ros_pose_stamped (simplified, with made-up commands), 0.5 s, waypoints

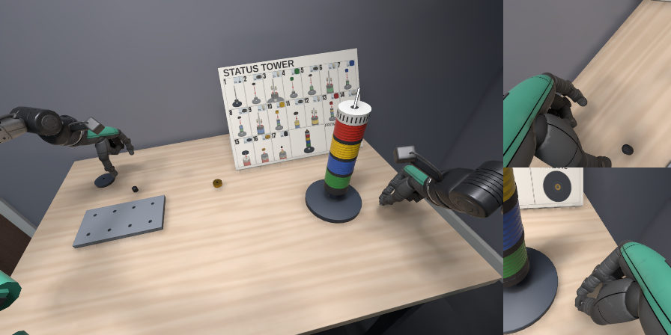R 593 -66 821, 3 38 -92, 100 -7 0, 0, tips 15 39 124, 17 51 125, 6 44 68, -10 41 61, -21 40 55. L 454 598 857, 3 -5 -100, -96 -27 -2, 49, tips 15 -3 125, 15 -90 125, 6 -43 74, -10 -40 66, -21 -39 59. Base. Head 25 33. Camera 158 37 1256, 66 35 -67, 41 -91 -7
right_pose: {position: {x: 0.5931, y: -0.0660, z: 0.8211}, orientation: {x: -0.718, y: -0.668, z: -0.143, w: 0.131}}
right_gripper: {position: 0.0000}
right_thumb: {thumb_x: 0.0146, thumb_y: 0.0394, thumb_z: 0.1243}
right_index: {index_x: 0.0173, index_y: 0.0509, index_z: 0.1255}
right_middle: {middle_x: 0.0062, middle_y: 0.0436, middle_z: 0.0681}
right_ring: {ring_x: -0.0099, ring_y: 0.0408, ring_z: 0.0606}
right_little: {little_x: -0.0214, little_y: 0.0398, little_z: 0.0551}
left_pose: {position: {x: 0.4537, y: 0.5978, z: 0.8574}, orientation: {x: 0.796, y: -0.605, z: 0.026, w: 0.010}}
left_gripper: {position: 0.0489}
left_thumb: {thumb_x: 0.0154, thumb_y: -0.0029, thumb_z: 0.1247}
left_index: {index_x: 0.0152, index_y: -0.0902, index_z: 0.1253}
left_middle: {middle_x: 0.0064, middle_y: -0.0433, middle_z: 0.0740}
left_ring: {ring_x: -0.0100, ring_y: -0.0405, ring_z: 0.0660}
left_little: {little_x: -0.0212, little_y: -0.0392, little_z: 0.0593}
base: {forward: 0.0000, left: 0.0000, turn_left: 0.000}
head: {pan: 0.430, tilt: 0.572}

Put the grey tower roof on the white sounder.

right_pose: {position: {x: 0.5934, y: -0.0661, z: 0.8212}, orientation: {x: -0.718, y: -0.668, z: -0.143, w: 0.131}}
right_thumb: {thumb_x: 0.0146, thumb_y: 0.0424, thumb_z: 0.1223}
right_index: {index_x: 0.0173, index_y: 0.0472, index_z: 0.1243}
right_middle: {middle_x: 0.0062, middle_y: 0.0436, middle_z: 0.0680}
right_ring: {ring_x: -0.0100, ring_y: 0.0412, ring_z: 0.0612}
right_little: {little_x: -0.0211, little_y: 0.0398, little_z: 0.0551}
left_pose: {position: {x: 0.4310, y: 0.7017, z: 0.8210}, orientation: {x: 0.771, y: -0.637, z: -0.003, w: -0.005}}
left_index: {index_x: 0.0152, index_y: -0.0904, index_z: 0.1253}
left_middle: {middle_x: 0.0064, middle_y: -0.0432, middle_z: 0.0738}
left_ring: {ring_x: -0.0100, ring_y: -0.0403, ring_z: 0.0657}
left_little: {little_x: -0.0217, little_y: -0.0391, little_z: 0.0590}
